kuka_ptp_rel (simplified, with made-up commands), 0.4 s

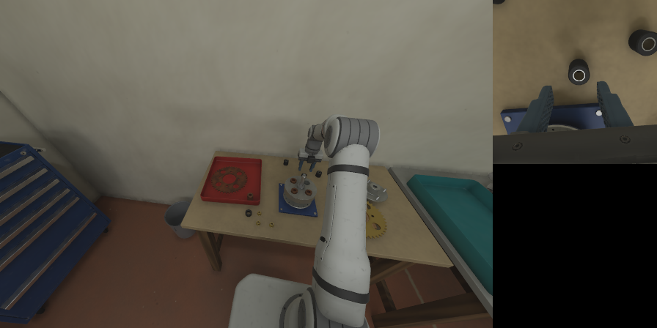R joints 4 46 78 0 56 -5, 702 -40 82, 0 0 -100, 3 -100 0, 48. Torso joints 465. Base. Head 10 42. Camera 6 165 703, 73 13 -67, 18 -98 0

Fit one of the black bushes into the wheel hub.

PTP_REL {A1 0.47, A2 1.26, A3 -0.52, A4 0.00, A5 -0.72, A6 -0.46}
